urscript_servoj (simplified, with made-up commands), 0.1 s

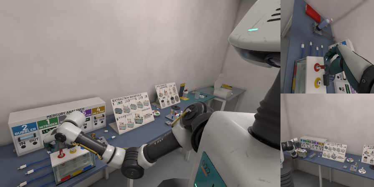R joints 33 11 88 2 -78 -13, 601 -342 185, 10 -27 -96, 99 10 7, 16, tips 11 33 123, 24 64 125, 6 64 125, -10 40 66, -22 39 60. Torso joints 441. Base. Camera 215 177 685, -2 -95 -33, -100 0 7
servoj([0.5803, 0.1924, 1.5297, 0.0309, -1.3599, -0.2224])
rq_move(212)
set_thumb([0.011, 0.033, 0.123])
set_index([0.024, 0.064, 0.125])
set_middle([0.006, 0.064, 0.125])
set_ring([-0.010, 0.040, 0.066])
set_little([-0.022, 0.039, 0.060])
set_torso([0.441])
set_base([0.000, 0.000, 0.0000])

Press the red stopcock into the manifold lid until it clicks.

servoj([0.5528, 0.1962, 1.5053, 0.0465, -1.3188, -0.2172])
rq_move(186)
set_thumb([0.023, 0.023, 0.126])
set_ring([-0.010, 0.040, 0.065])
set_little([-0.021, 0.039, 0.060])
